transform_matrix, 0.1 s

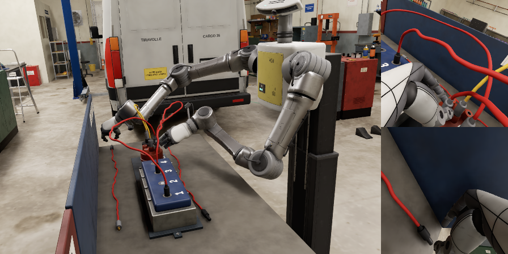R 819 -423 63, -1 -57 -82, 100 -1 0, 18, tips 15 27 134, 16 74 136, 6 47 80, -11 43 71. L 622 -45 143, 64 -55 -53, -65 -76 0, 3, tips 16 -37 133, 17 -64 135, 7 -49 68, -11 -46 60. Base. Camera 809 1255 604, -24 -93 -29, -96 26 -5
right matrix: 0.005 1.000 -0.006 0.819 0.819 -0.007 -0.574 -0.423 -0.574 -0.002 -0.819 0.063; gripper: 0.018; thumb: 0.015 0.027 0.134; index: 0.016 0.074 0.136; middle: 0.006 0.047 0.080; ring: -0.011 0.043 0.071
left matrix: 0.406 -0.648 0.644 0.622 -0.348 -0.761 -0.547 -0.045 0.845 -0.002 -0.534 0.143; gripper: 0.003; thumb: 0.016 -0.037 0.133; index: 0.017 -0.064 0.135; middle: 0.007 -0.049 0.068; ring: -0.011 -0.046 0.060
base: 0.000 0.000 0.000

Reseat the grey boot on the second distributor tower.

right matrix: 0.004 1.000 -0.007 0.821 0.819 -0.007 -0.574 -0.423 -0.574 -0.004 -0.819 0.062; index: 0.016 0.075 0.136; ring: -0.011 0.043 0.072
left matrix: 0.416 -0.647 0.639 0.624 -0.354 -0.763 -0.542 -0.045 0.838 0.000 -0.546 0.133; gripper: 0.000; thumb: 0.021 -0.074 0.115; index: 0.025 -0.026 0.114; ring: -0.011 -0.046 0.061
